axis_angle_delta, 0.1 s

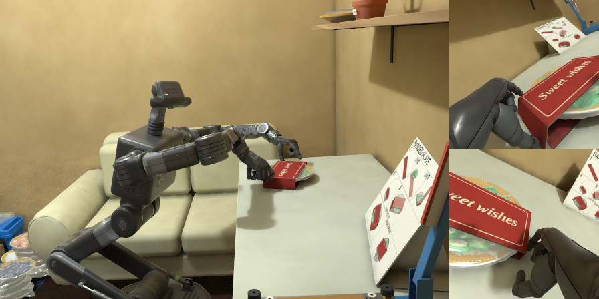R 503 83 27, 3 13 -99, 97 -26 0, 25, tips 16 19 107, 16 74 108, 6 43 74, -10 40 66, -22 39 60. L 595 337 41, 33 -44 -83, -79 36 -50, 61, tips 11 5 124, 15 -97 125, 6 -44 74, -10 -40 66, -22 -39 59. Base. Camera 860 -1554 603, -28 93 -25, 96 27 -7

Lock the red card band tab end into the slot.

right position: 0.0 0.1 0.0; rotation: 0.65 -0.11 0.75 0.2; gripper: 2.5; thumb: 0.0 0.0 0.0; index: -0.1 0.0 0.0; middle: 0.0 0.0 -0.1; ring: 0.0 0.0 0.0; little: 0.1 0.0 0.0
left position: -0.1 -1.4 0.2; rotation: 0.45 0.75 -0.48 1.8; gripper: 6.0; thumb: 0.5 0.0 0.1; index: 0.0 0.0 0.0; middle: 0.0 0.0 0.0; little: 0.0 0.0 0.0
base: 0.0 0.0 0.0
